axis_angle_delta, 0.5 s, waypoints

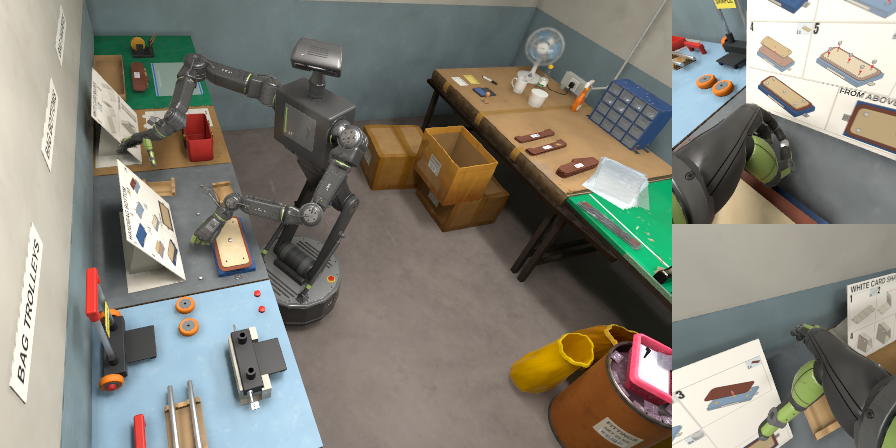R 581 -384 242, 55 18 -82, 30 -95 -1, 96, tips 15 -31 112, 21 125 112, 4 125 113, -12 125 109, -29 121 88. L 566 -70 37, 15 -46 -87, -95 -32 1, 2, tips 18 -33 106, 18 -58 108, 6 -43 64, -10 -41 57, -21 -40 52. Base. Camera 1219 944 1332, -61 -38 -70, -64 76 15

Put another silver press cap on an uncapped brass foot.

right position: 0.0 0.0 0.0; rotation: -0.33 0.48 0.81 0.6; thumb: -0.1 -0.1 0.0; index: 0.0 0.0 0.0; middle: 0.0 0.1 -0.1; ring: 0.0 0.0 0.0; little: 0.0 0.0 0.0
left position: -1.3 10.6 3.1; rotation: 0.00 0.00 1.00 20.0; gripper: 0.0; thumb: 0.1 -0.6 -0.3; index: 0.1 0.8 -0.5; middle: 0.0 -0.1 -0.2; ring: 0.0 0.0 0.0; little: 0.0 -0.1 -0.1
base: 0.0 0.0 0.0
